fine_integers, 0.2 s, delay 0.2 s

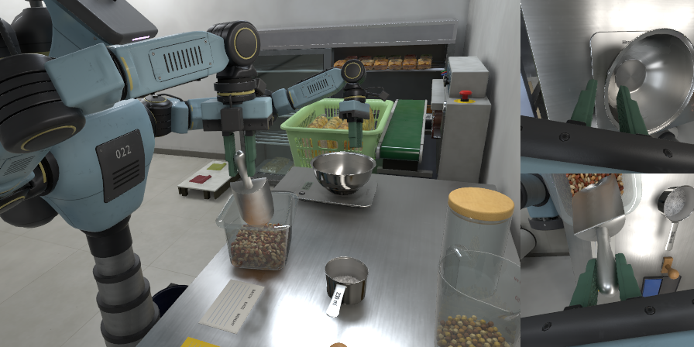R 439 -63 251, 3 -7 -100, 98 20 1, 22. L 548 474 129, 12 -34 -93, -26 -92 30, 26. Camera 726 -614 498, -38 84 -38, 92 39 -7
43902,-6274,25109,19466,23856,-556,2189,54766,47374,12901,27828,-3440,2278,2619

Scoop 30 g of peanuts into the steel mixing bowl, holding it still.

43891,-6258,25148,19469,23862,-543,0,55105,46220,10188,27822,-3430,2277,2619
